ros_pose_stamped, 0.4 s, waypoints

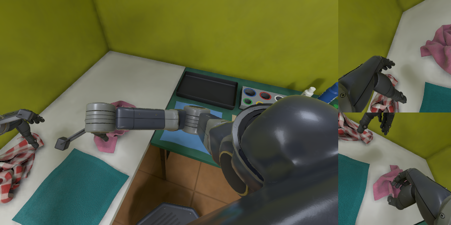R 474 -5 904, 0 -1 -100, 99 13 -1, 32, tips 15 23 124, 21 70 125, 4 70 125, -13 71 122, -28 73 109. L 599 180 932, 0 0 -100, -97 25 0, 95, tips 15 8 124, 21 -102 126, 4 -101 126, -13 -102 121, -27 -98 106. Base. Head -35 52. Camera 95 -43 1411, 50 -35 -79, -57 -82 0
right_pose: {position: {x: 0.4744, y: -0.0047, z: 0.9040}, orientation: {x: 0.659, y: 0.752, z: -0.005, w: 0.002}}
right_gripper: {position: 0.0319}
right_thumb: {thumb_x: 0.0151, thumb_y: 0.0232, thumb_z: 0.1240}
right_index: {index_x: 0.0212, index_y: 0.0698, index_z: 0.1251}
right_middle: {middle_x: 0.0043, middle_y: 0.0703, middle_z: 0.1251}
right_ring: {ring_x: -0.0129, ring_y: 0.0712, ring_z: 0.1218}
right_little: {little_x: -0.0279, little_y: 0.0731, little_z: 0.1091}
left_pose: {position: {x: 0.5987, y: 0.1805, z: 0.9324}, orientation: {x: -0.611, y: 0.792, z: 0.000, w: 0.001}}
left_gripper: {position: 0.0945}
left_thumb: {thumb_x: 0.0149, thumb_y: 0.0081, thumb_z: 0.1242}
left_index: {index_x: 0.0213, index_y: -0.1015, index_z: 0.1256}
left_middle: {middle_x: 0.0037, middle_y: -0.1012, middle_z: 0.1258}
left_ring: {ring_x: -0.0127, ring_y: -0.1024, ring_z: 0.1214}
left_little: {little_x: -0.0272, little_y: -0.0977, little_z: 0.1057}
base: {forward: 0.0000, left: 0.0000, turn_left: 0.000}
head: {pan: -0.612, tilt: 0.908}

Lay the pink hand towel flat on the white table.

right_pose: {position: {x: 0.4668, y: 0.0284, z: 0.9047}, orientation: {x: 0.647, y: 0.762, z: -0.004, w: 0.001}}
right_gripper: {position: 0.0322}
right_thumb: {thumb_x: 0.0152, thumb_y: 0.0228, thumb_z: 0.1241}
right_index: {index_x: 0.0212, index_y: 0.0700, index_z: 0.1252}
right_middle: {middle_x: 0.0043, middle_y: 0.0700, middle_z: 0.1245}
right_little: {little_x: -0.0278, little_y: 0.0729, little_z: 0.1091}
left_pose: {position: {x: 0.5987, y: 0.1803, z: 0.9323}, orientation: {x: -0.611, y: 0.792, z: 0.000, w: 0.001}}
left_gripper: {position: 0.0952}
left_thumb: {thumb_x: 0.0150, thumb_y: 0.0081, thumb_z: 0.1242}
left_index: {index_x: 0.0212, index_y: -0.1018, index_z: 0.1259}
left_middle: {middle_x: 0.0038, middle_y: -0.1010, middle_z: 0.1258}
left_ring: {ring_x: -0.0126, ring_y: -0.1028, ring_z: 0.1220}
left_little: {little_x: -0.0277, little_y: -0.1006, little_z: 0.1040}
base: {forward: 0.0075, left: -0.0161, turn_left: -0.036}
head: {pan: -0.610, tilt: 0.909}
